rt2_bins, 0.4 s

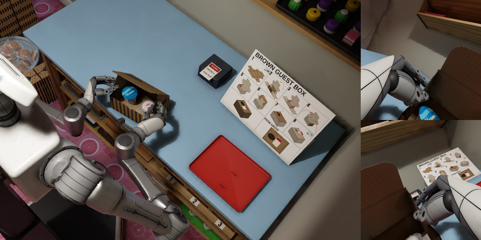R 538 -85 947, 70 59 -40, 71 -65 27, 7, tips 17 39 135, 26 66 137, 6 57 135, -11 57 130. L 500 116 946, 90 -34 -28, -41 -87 -27, 7, tips 16 -36 136, 26 -63 138, 6 -56 137, -12 -50 130. Base. Camera -54 -621 2213, 42 29 -86, 67 -74 8

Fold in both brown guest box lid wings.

0 128 128 128 128 128 128 218 127 123 128 128 133 128 128 132 128 127 132 128 128 128 128 127 127 128 219 127 132 127 127 123 128 128 124 128 128 123 128 128 128 128
